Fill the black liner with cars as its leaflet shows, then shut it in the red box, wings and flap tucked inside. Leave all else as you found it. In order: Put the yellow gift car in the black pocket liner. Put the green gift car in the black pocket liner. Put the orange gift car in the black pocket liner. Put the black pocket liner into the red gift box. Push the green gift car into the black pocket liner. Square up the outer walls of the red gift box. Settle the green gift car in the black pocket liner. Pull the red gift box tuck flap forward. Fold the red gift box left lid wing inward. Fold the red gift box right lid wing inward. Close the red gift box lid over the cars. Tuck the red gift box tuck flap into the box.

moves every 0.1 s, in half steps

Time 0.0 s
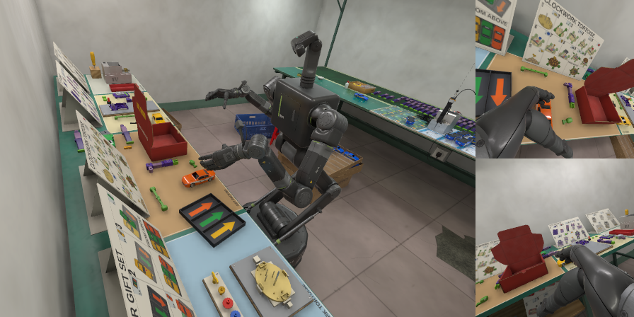C533 R482635605465547419408465519096t515488623i521606624m504606625r487607622l472604602e590658630 L491638467458544580574466558096t515512623i521394624m504394625r487393622l472396602e584665447

R500498498 L500500498
hold
Ri501500500r500489501l500498501
Ri502500500m501500500r500458494l502476507
Ri502500500m502500500r502437467l506446496
Rm502500500r503451448l507440468
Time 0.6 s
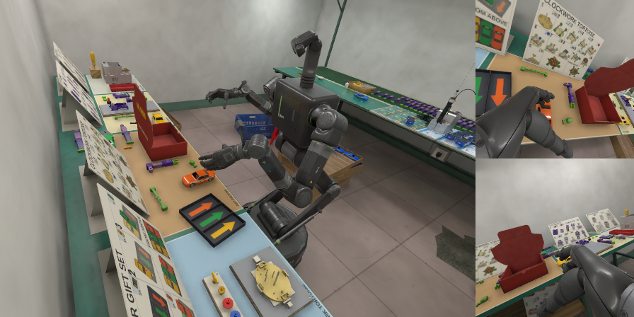C533 R482635605465547419408465519096t515488623i523605624m505606625r488561612l474575609e590658630 L491638467459544580574466558096t515512623i521394624m504394625r487393622l472396602e584665447

Rl505463455
Rl501490466
Rl500500486
Ri500498501r500500495l500501494
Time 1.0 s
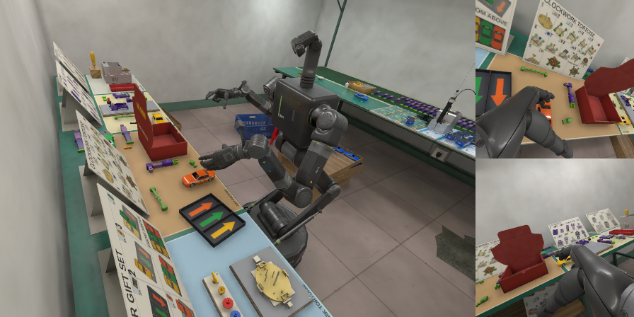C533 R482635605465547419408465519096t515488623i523606624m506606625r490540571l478538563e590658630 L491638467459544580574466558096t515512623i521394624m504394625r487393622l472396602e584665447

Rt500506501i500491501m500494500 L502500491496502501500
Rt500511501i500486501m500488500 L508498484491506504500
R489500497504498499500t500512501i501488500m500488500 L519496467482514509500
R472502494510496500500t500511500i501497500m500489500 L529496450470522513500
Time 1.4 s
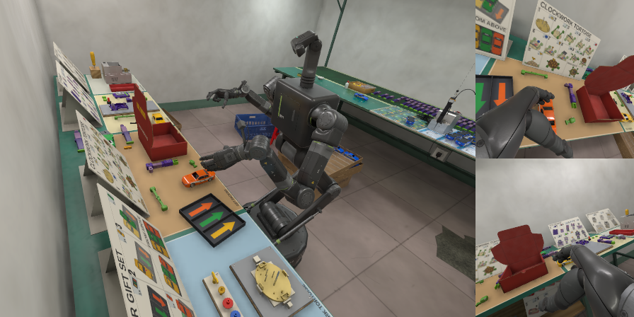C533 R482635604465548419408465519081t515498624i523592626m506595625r490540566l479539560e589657631 L493637464461549578578473556096t515512623i521394624m504394625r487393622l472396602e586664444

R443504493519494502500t500505500i500497500m500495500 L534496438463528517500
R412508493529492501500i500499500m500499500 L539496433459532518500
R389512492537488501500t500508501i500494500m500497500r500501499l500500499 L543496430455532519500
R378512490541488500500t500502500i500499500m500498500r500501500 L541496432455532519500
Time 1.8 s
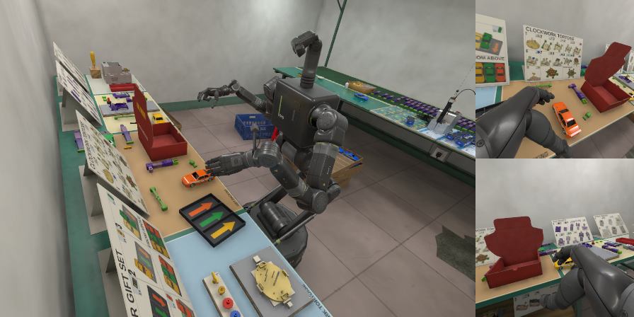C533 R465638603471563428408462505070t515505625i524589626m506590625r490540566l478539560e571653643 L502637450470566568591499541096t515512623i521394624m504394625r487393622l472396602e596659433

R374512489544488502500t500506500i500498500m500497500r500500499 L543496432455534519500
R373514487544488502500t500497500i500501500m501500500r500500501 L543496432456534521500e542478469
R375514487542488502500i500501500l501500501 L544498434458532521500e539482476
R377514487542486502500t500497500m500501500 L546498433457532519500e538480478
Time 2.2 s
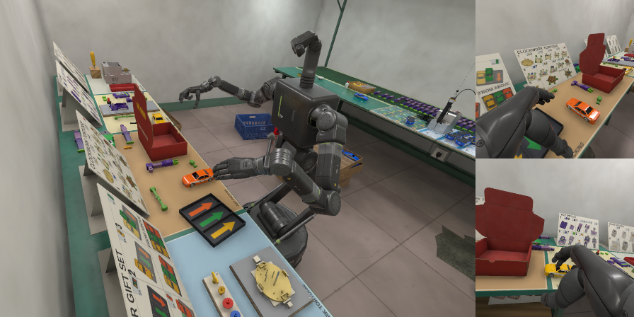C533 R438642602477582447408463484067t515506625i524588626m507588625r490540566l479539559e542638652 L511637435473582550596522515096t515512623i521394624m504394625r487393622l472396602e605654425

R395510491537488501500 L540498443463528515500
R423506496527494502500 L529498458472520511500
R443506495519496504500 L522498470480516509500
R450506496517496502500r500500499 L520498472482514509500
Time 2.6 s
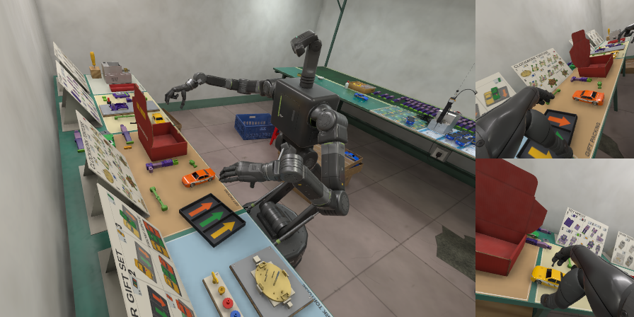C533 R422645601479591463410468471069t515505625i524588626m506589625r490541567l479539560e524620653 L517637426473589536595532494096t515512623i521394624m504394625r487393622l472396602e611651422

R450504498517496502500 L520500472482512509500
R444506497519494502500e444526454 L522500470480514509500
R434508491523494503500e431552428 L526498465478518510500
R427508489525492502500e425548413 L527498460476518510500
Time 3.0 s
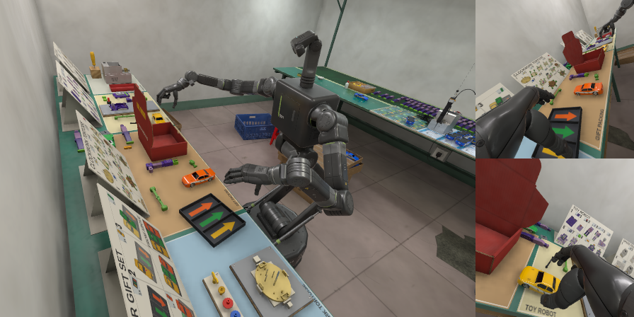C533 R408647601480595478412472461069t515505625i524588626m506589625r490540566l479539560e511623643 L523637419469592525590536476096t515512623i521394624m504394625r487393622l472396602e614649421

R438506488521492501500e434528421 L524498465478516510500
R454506490516494500500e450512440 L519500475483512508500
R474502494511498502500 L513498485491508504500
R489498498 L507498494496504501500
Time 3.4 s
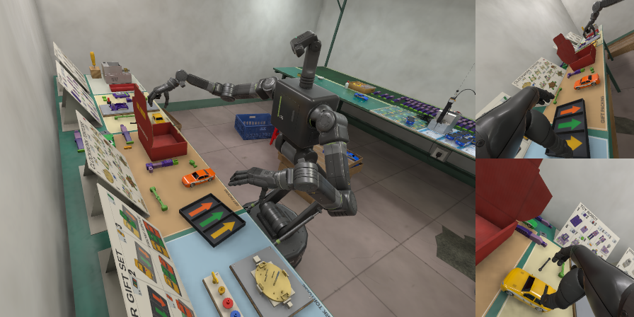C533 R397648600481597489414478454069t515505625i524588626m506589625r490540566l479539560e500627630 L526637412466593516585538463096t515512623i521394624m504394625r487393622l472396602e617648420

R500498500502500501500 L504498499
hold
R502498500
hold
hold
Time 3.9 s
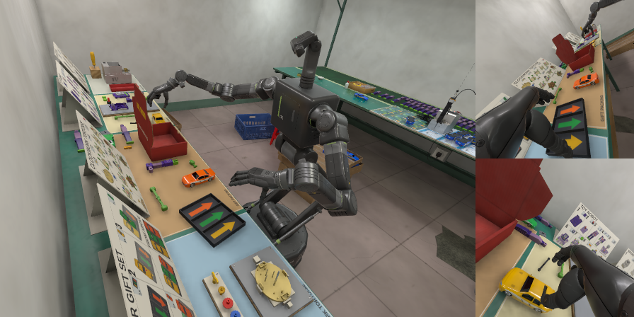C533 R397649600480597490414478454069t515505625i524588626m506589625r490540566l479539560e500627630 L526637412466593516585537463096t515512623i521394624m504394625r487393622l472396602e617648420

hold
R502496500
R504494499 L504496499
hold
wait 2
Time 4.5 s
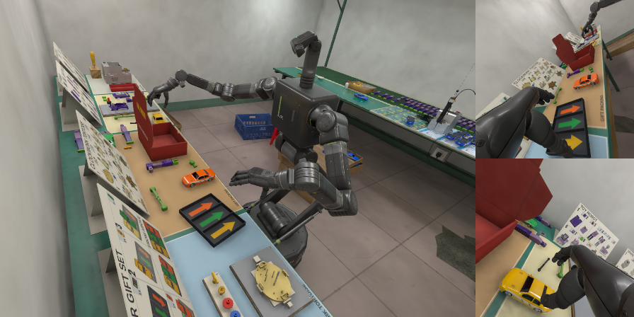C533 R397648600480597490414478454069t515505625i524588626m506589625r490540566l479539560e500626630 L527637412466593516585537463096t515512623i521394624m504394625r487393622l472396602e617648420

R502514501
R503532503
R503552505
R503564505
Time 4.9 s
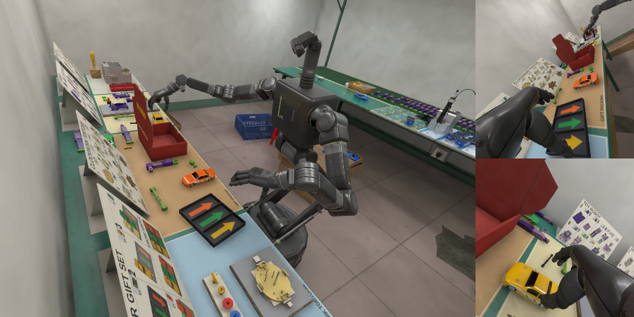C533 R397655600480597490414478454069t515505625i524588626m506589625r490540566l479539560e501629630 L527637412466593516585537463096t515512623i521394624m504394625r487393622l472396602e617648420

R503564503
R502554501
R502536500
R502520500
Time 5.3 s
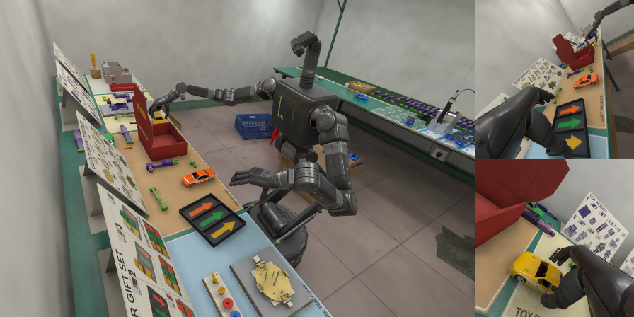C533 R397667601480597489414478454069t515505625i524588626m506589625r490540566l479539560e503633629 L527637412466593516585537463096t515512623i521394624m504394625r487393622l472396602e617648420

R502508500
R502502500
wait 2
Rt500504500i500496500m500495500
hold
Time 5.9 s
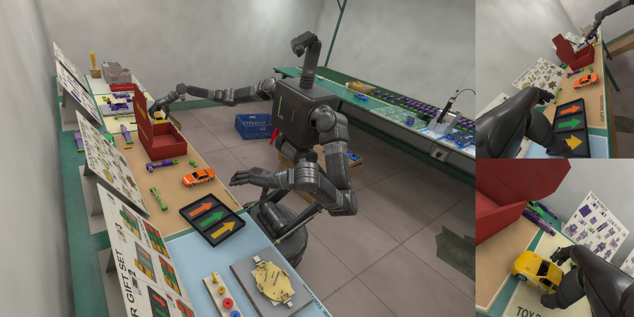C533 R398668601480597490414478454068t515505625i524588626m506589625r490540566l479539560e503634629 L527637412466593516585537463096t515512623i521394624m504394625r487393622l472396602e617648420

R502496500498502500500i500496500m500495500
Rt500503500i500496500m500495500
R502498500500500500500t500503500i500496500m500495500
Rt500504500i500495500m500495500
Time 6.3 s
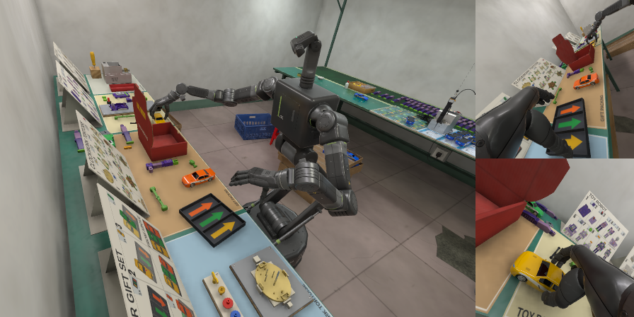C533 R398668601480597489414477455057t515510625i524582626m506581625r490540566l479539560e503634629 L527637412466593516585537463096t515512623i521394624m504394625r487393622l472396602e617648420

Rt500504500i500495500m500500499
Rt500504500i500495500m500501500
Ri500498500m500497500
Rt500511499i499494499m500493499r500500498l500500498
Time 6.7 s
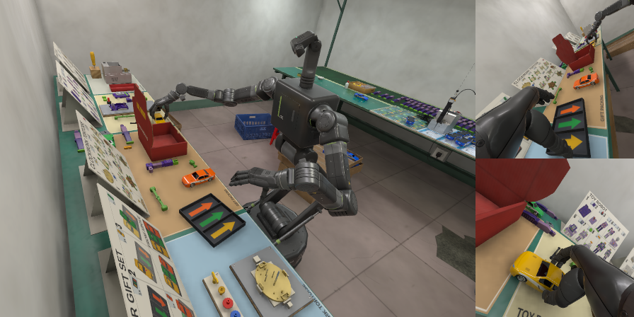C533 R397668601480597489414477455053t515512625i524580626m506581625r490540566l479539560e503634629 L527637412466593516585537463096t515512623i521394624m504394625r487393622l472396602e617648420

Rt501519497i499490499m500489498r500500497l500500497
Rt501521496i499489498m500488497
R502490501t501522496i499488498m500486497r500500497l501500497
R500482502r500500497
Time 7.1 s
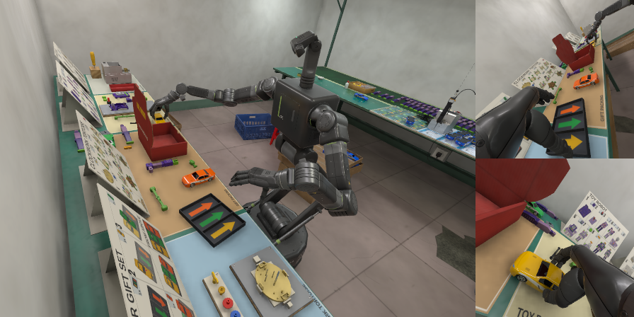C533 R398668601480597489414477455050t515514624i524579625m507579625r490540563l479539557e503634629 L527637412466593516585537463096t515512623i521394624m504394625r487393622l472396602e617648420

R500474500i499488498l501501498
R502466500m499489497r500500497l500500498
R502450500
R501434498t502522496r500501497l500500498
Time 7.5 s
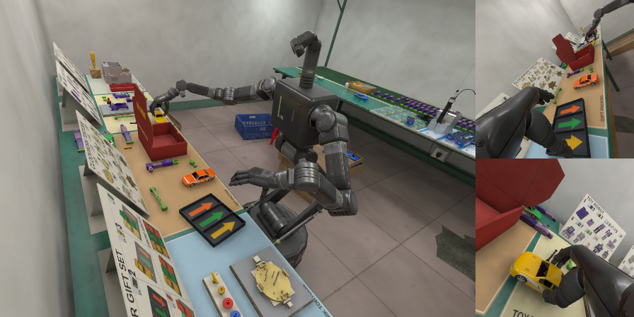C533 R398661601480597489414478455050t515514624i524578625m506579625r491540559l479539554e503632630 L527637412466593516585537463096t515512623i521394624m504394625r487393622l472396602e617648420

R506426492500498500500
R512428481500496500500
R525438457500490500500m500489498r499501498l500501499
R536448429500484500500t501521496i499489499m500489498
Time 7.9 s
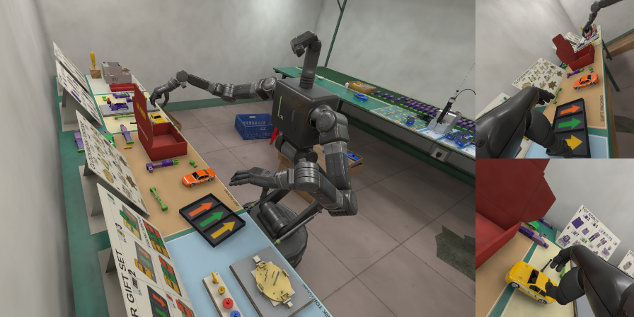C533 R400647596480597489416477451023t517531622i523569624m506569623r490541557l479540552e501627631 L527637412466593516585537463096t515512623i521394624m504394625r487393622l472396602e617648420

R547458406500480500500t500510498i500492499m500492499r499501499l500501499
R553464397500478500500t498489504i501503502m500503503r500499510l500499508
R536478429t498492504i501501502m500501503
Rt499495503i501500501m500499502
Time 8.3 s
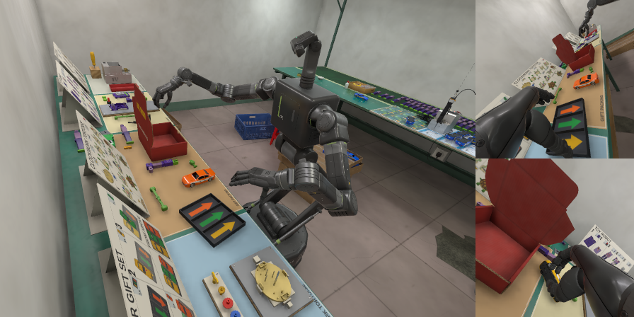C533 R409640578482597487423477441022t515530624i524567625m506567625r490540564l479539558e501628630 L527637412466593516585537463096t515512623i521394624m504394625r487393622l472396602e617648420

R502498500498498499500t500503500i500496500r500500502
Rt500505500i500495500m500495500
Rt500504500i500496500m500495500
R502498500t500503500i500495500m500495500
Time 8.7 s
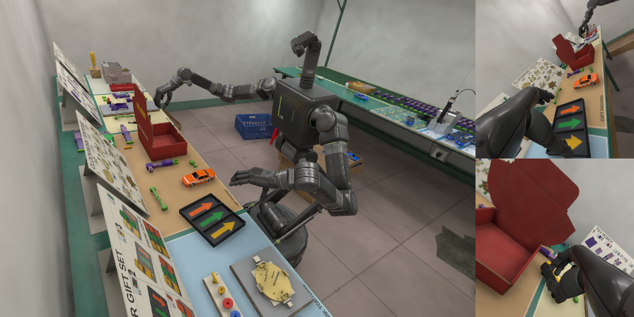C533 R409640578482597486423477440012t515534624i524562625m506561625r490540566l478539560e500628629 L527637412466593516585537463096t515512623i521394624m504394625r487393622l472396602e617648420

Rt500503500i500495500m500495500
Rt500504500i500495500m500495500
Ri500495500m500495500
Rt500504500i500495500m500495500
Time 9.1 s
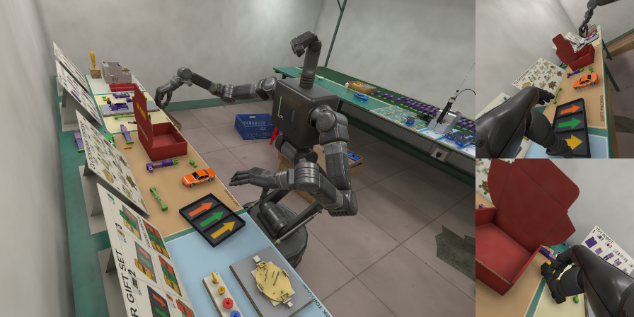C533 R409640577482597486423477440002t515538624i524556625m506555625r490540566l478539560e500628629 L527637412466593516585537463096t515512623i521394624m504394625r487393622l472396602e617648420

Rt499500500i500498500m501500500
R498498500501504498500t499492500i500509500m500509500
R492498502503510495500t500486500i500513501m500515500
R484500500504516491500t500482500i500514500m500516500
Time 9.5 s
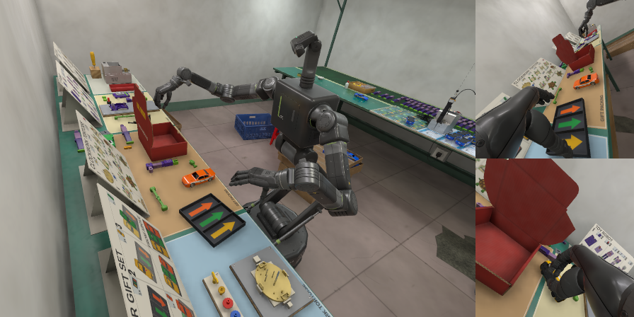C533 R409640578484598487421479443014t515532624i524561626m506562625r490540566l478539560e499628628 L527637412466593516585537463096t515512623i521394624m504394625r487393622l472396602e617648420

R475502500505522486500t500482500i500518500m500518500
R473502500506528482500t500482500i500518500m500518500
R472502503506530482500t500484500i500519500m500516500
R472502503506528484500m500510500
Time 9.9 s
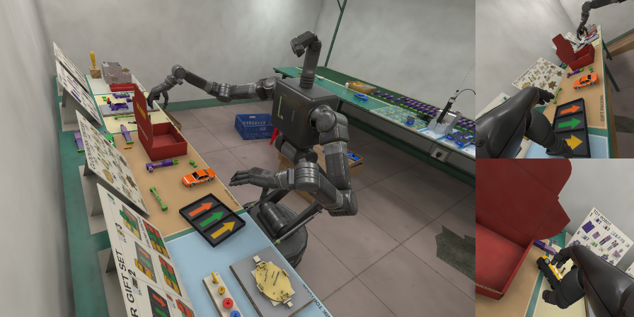C533 R404641578493599492411490456054t515512625i524580626m506582625r490540566l478539560e493625621 L527637412466593516585537463096t515512623i521394624m504394625r487393622l472396602e617648420

R472502503508528484500
R472500503508528484500
R472500503506528484500
R474502502506528484500
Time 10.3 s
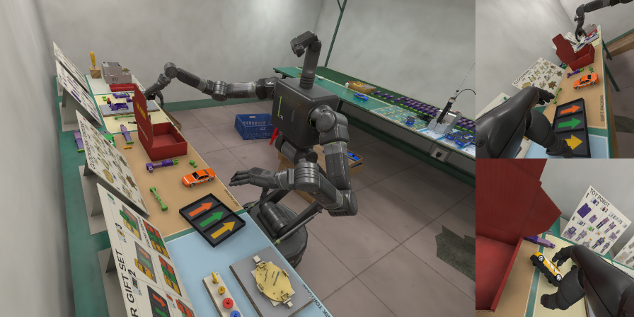C533 R397642579506600498403505478069t515505624i524589626m506589625r490540566l478539560e487619610 L527637412466593516585537463096t515512623i521394624m504394625r487393622l472396602e617648420

R474502502506528484500
R478502501507524486500
R484500502506518490500
R492512502503510495500
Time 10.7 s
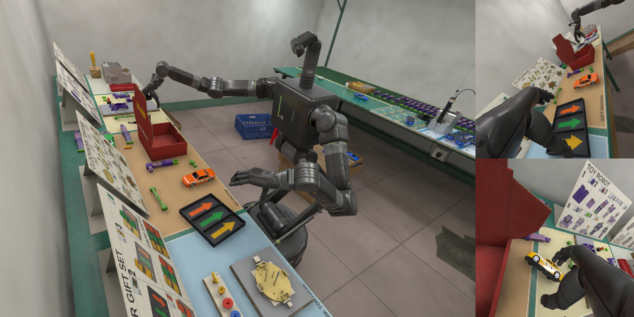C533 R392643579517599500402517496069t515505624i524589626m506589625r490540566l478539560e482611599 L527637412466593516585537463096t515512623i521394624m504394625r487393622l472396602e617648420

R499530502
R500546502
R500552500
R502546500
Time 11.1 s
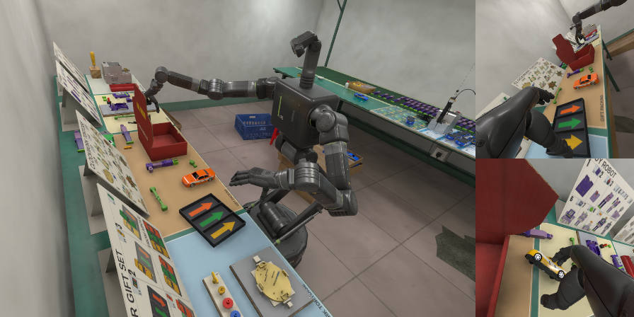C533 R392650579517598500402517497069t515505624i524589626m506589625r490540566l478539560e482614598 L527637412466593516585537463096t515512623i521394624m504394625r487393622l472396602e617648420

R502532500
R502518501
R502512501
R513506503
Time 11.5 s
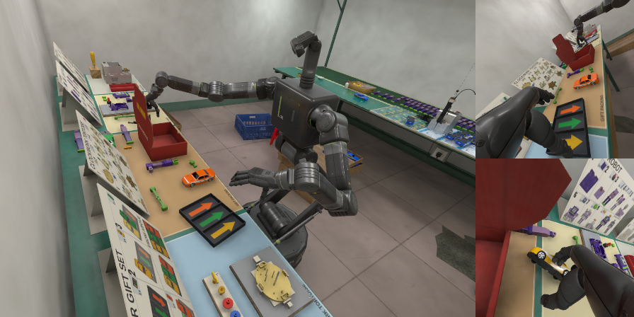C533 R392657579516599500401516497069t515505624i524589626m506588625r490540566l478539560e483617598 L527637412466593516585537463096t515512623i521394624m504394625r487393622l472396602e617648420

R527504502
R536504504
R540508505i500497500
R540512503i499496500
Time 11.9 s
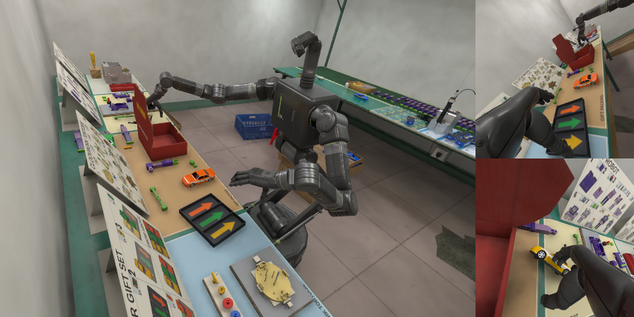C533 R396656579515599500401515497070t515505624i524591626m506589625r490540566l478539560e486623605 L527637412466593516585537463096t515512623i521394624m504394625r487393622l472396602e617648420

R538514503
R536516504
R533518502
R532514503i500501499m500502500
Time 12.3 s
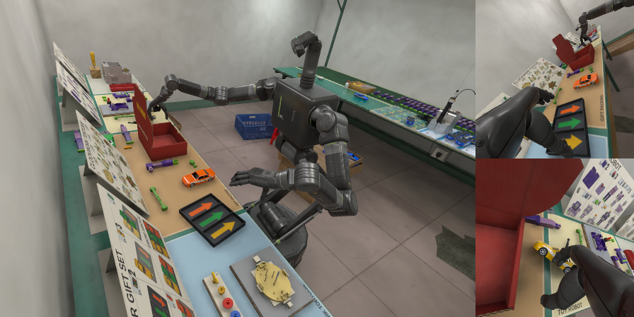C533 R405659579515599500401515497067t515505624i523587626m506587625r490540566l478539560e490627612 L527637412466593516585537463096t515512623i521394624m504394625r487393622l472396602e617648420

R532506503i501502500
R528490504m500503500e510498522
R521470503e502488518
R516452500
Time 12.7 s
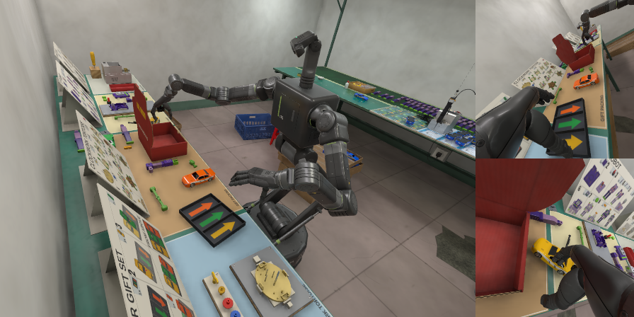C533 R410657580517599500401517497070t515505624i524589625m506590625r490540566l478539560e492628616 L526637412466593516585537463096t515512623i521394624m504394625r487393622l472396602e617648420

R508438500m500499500
R502434501m500499500
R502446501
R502464500
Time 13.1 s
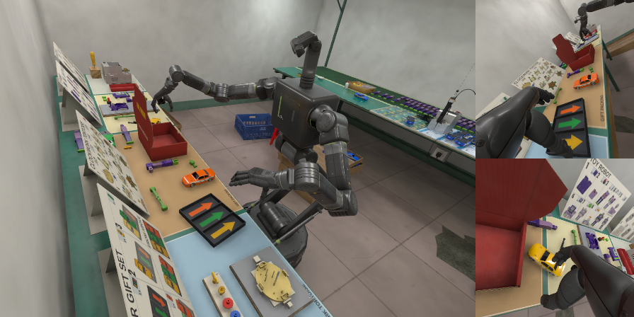C533 R411645580517599500401517497069t515505624i524589625m506589625r490540566l478539560e490623616 L527637412466593516585537463096t515512623i521394624m504394625r487393622l472396602e617648420

R502482500
hold
hold
R494500501499500506500
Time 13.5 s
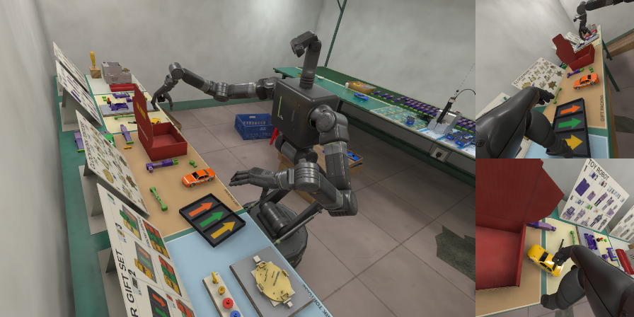C533 R411643580517599500402517497069t515505624i524589625m506589625r490540566l478539560e490622616 L527637412466593516585537463096t515512623i521394624m504394625r487393622l472396602e617648420

R484502504501502514500
R471508507500504525500
R458512506500504533500
R452514507499504539500
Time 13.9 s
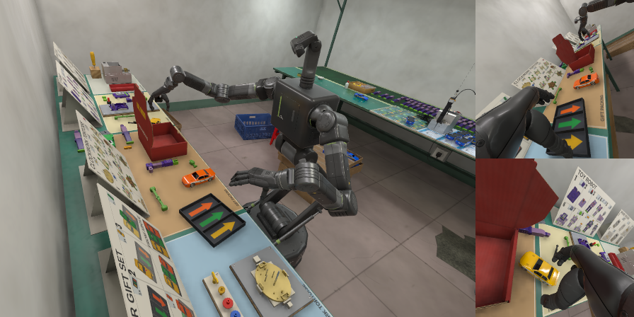C533 R404645580501600500400501499069t515505624i524589626m506589625r490540566l478539560e492625617 L527637412466593516585537463096t515512623i521394624m504394625r487393622l472396602e617648420

R455514509499504539500
R466512506501502529500
R478506503500502518500
R490502502500502510500
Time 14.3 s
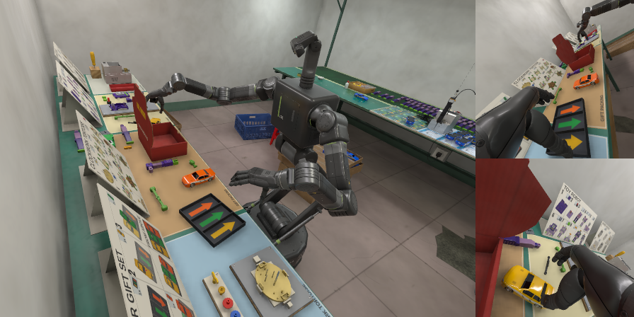C533 R395648582480598500402480501069t515505624i524589626m506589625r490540566l478539560e494629619 L527637412466593516585537463096t515512623i521394624m504394625r487393622l472396602e617648420

hold
hold
hold
R502514501
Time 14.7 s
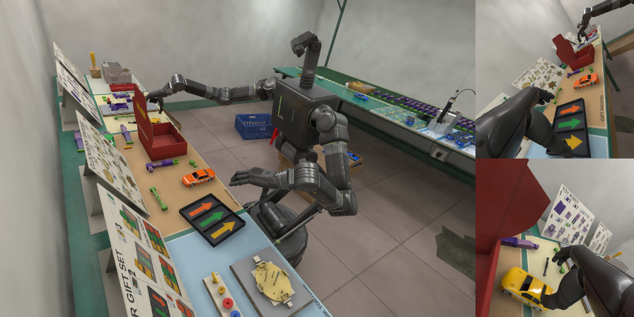C533 R395648582478598501402478502069t515505624i524589626m506589625r490540566l478539560e495630619 L527637412466593516585537463096t515512623i521394624m504394625r487393622l472396602e617648420

R500532502499500502500
R500554502
R502564501
R502564501
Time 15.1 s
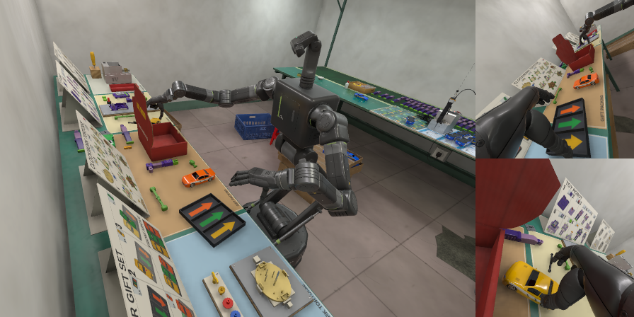C533 R395659582477597500403477502069t515505624i524589626m506589625r490540566l478539560e497634620 L527637412466593516585537463096t515512623i521394624m504394625r487393622l472396602e617648420

R502554501
R502536500
R502522500
R502508501
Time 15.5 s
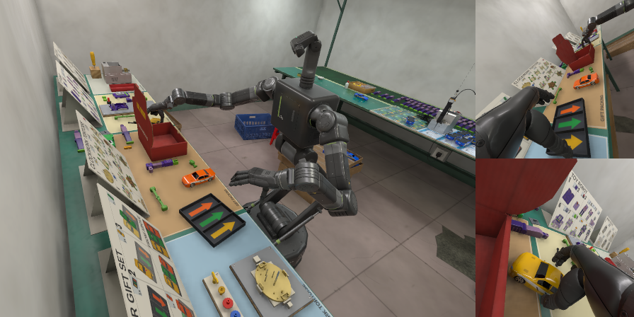C533 R395668582477597500403477502069t515505624i524589626m506589625r490540566l478539560e499637619 L527637412466593516585537463096t515512623i521394624m504394625r487393622l472396602e617648420

hold
hold
hold
Rt500503500i500498500m500497500
Rt500505500i500495500m500495500
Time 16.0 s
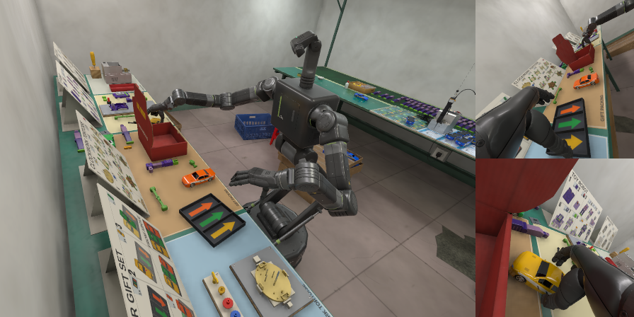C533 R395668582477597500403477502066t515506624i524588626m506587625r490540566l478539560e499637619 L527637412466593516585537463096t515512623i521394624m504394625r487393622l472396602e617648420

Rt500505500m500495500
R500498502502502500500t500505500i500495500m500495500
Rt500504500i500495500m500495500
R502498500500500500500t500499500i500495500m500495500
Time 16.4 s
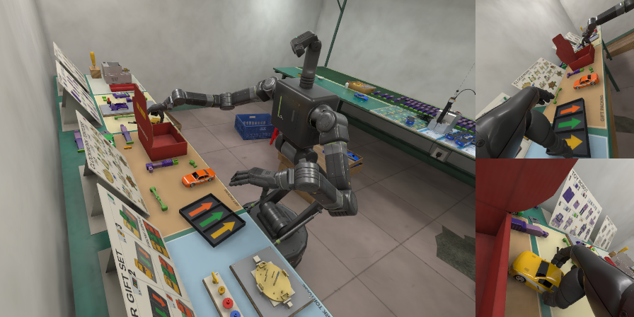C533 R395668582477597501403477502056t515510624i524581626m506581625r490540566l478539560e499637619 L527637412466593516585537463096t515512623i521394624m504394625r487393622l472396602e617648420

Rt500499500i500495500m500495500
Ri500495500m500495500
Ri500495500m500499500
Rt500508500i499497500m500497499r500500499l500500499
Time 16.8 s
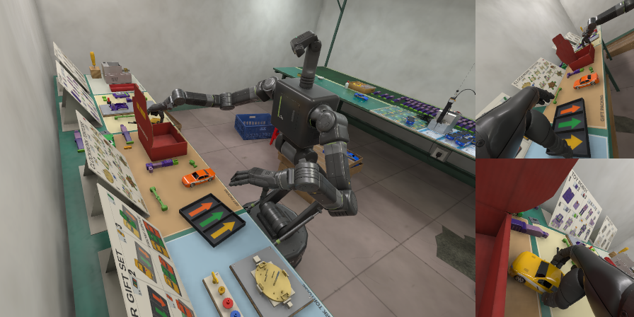C533 R395668582477597501403477502054t515509624i524578626m506579626r490540566l478539560e499637619 L527637412466593516585537463096t515512623i521394624m504394625r487393622l472396602e617648420

Rt501517499i499493499m500493498r500500497l500500497
R502498500t501523497i499490498m500489497l501500497
R502490500i499489498r500500497e497490505
R502482501t501522497i499488498m500486497r500500497l501501498
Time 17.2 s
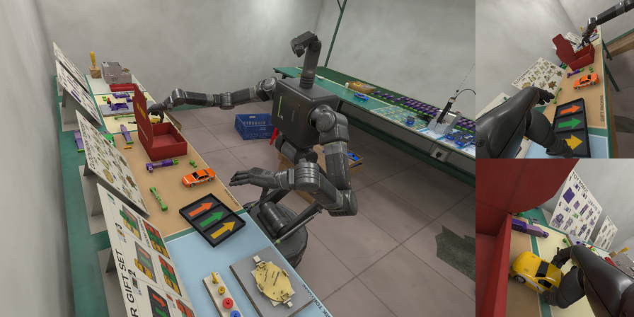C533 R395668582478597501403478502051t515512625i524577625m506579625r490540563l479540557e498637619 L527637412466593516585537463096t515512623i521394624m504394625r487393622l472396602e617648420

R500472502l501500498
R500464500r500500497l500500498
R502446500t502523496l500500498
R504430499500498500500r500501497l500500498
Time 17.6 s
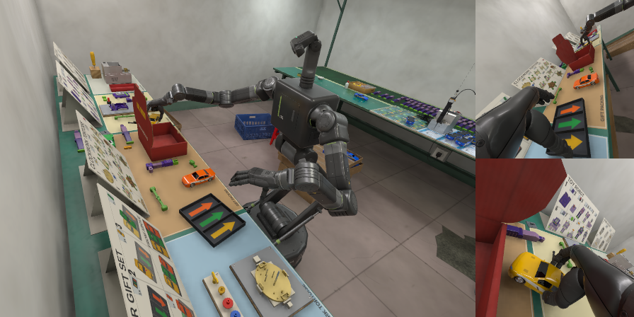C533 R395661582477597501403477502051t514511625i524576625m507578626r490540560l479540554e497634620 L527637412466593516585537463096t515512623i521394624m504394625r487393622l472396602e617648420

R508420498500494500500
R516420496500486500500m499487496r500501498l500501498
R532422488500470500500
R549428480500454500500
